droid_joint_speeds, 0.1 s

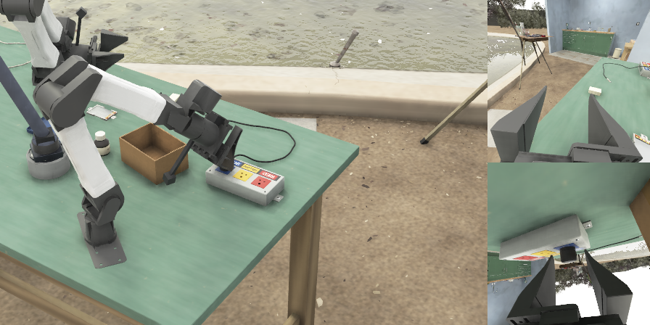R joints 14 -15 143 6 85 -5, 375 -209 57, 68 26 -69, -36 93 -1, 54. L joints -62 -26 178 -11 9 120, 276 334 119, 92 -37 -13, -39 -91 -16, 75. Camera -126 -1684 1166, 29 76 -58, 93 -36 0

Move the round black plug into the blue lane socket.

[-0.01, -0.47, -0.15, 0.59, -0.01, 0.00, 0.27, 0.00, 0.00, 0.00, 0.00, 0.00, 0.00, 0.00]
